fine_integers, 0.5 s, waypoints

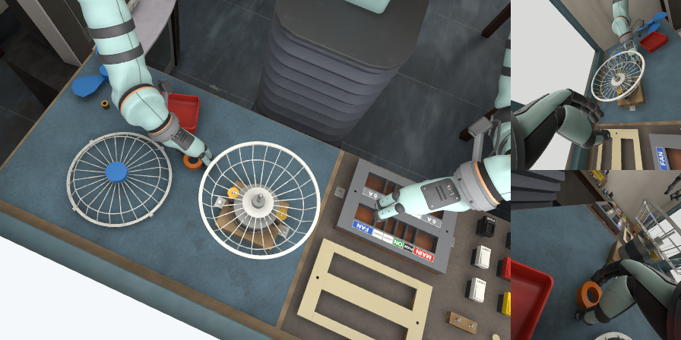R 445 -191 14, 0 0 -100, 8 100 0, 51, tips 13 7 105, 20 71 105, 5 71 106. L 475 183 244, 0 0 -100, -61 79 -1, 21, tips 12 -23 104, 20 -56 106, 5 -56 105. Base. Camera 714 -15 756, -38 -5 -93, -38 92 11
44496,-19132,1426,1309,31374,-13,5100,1319,746,10470,2040,7109,10550,515,7103,10572,47506,18310,24416,-10131,29722,-82,2121,1210,-2255,10431,1986,-5625,10552,543,-5647,10522,0,0,0

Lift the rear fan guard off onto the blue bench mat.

44574,-19065,7788,1309,31374,-12,3883,1220,1558,10471,2040,6309,10550,514,6186,10573,48665,16113,23559,-7445,30529,-60,2156,1222,-2220,10439,1985,-5646,10556,547,-5666,10530,-8,-4,-1
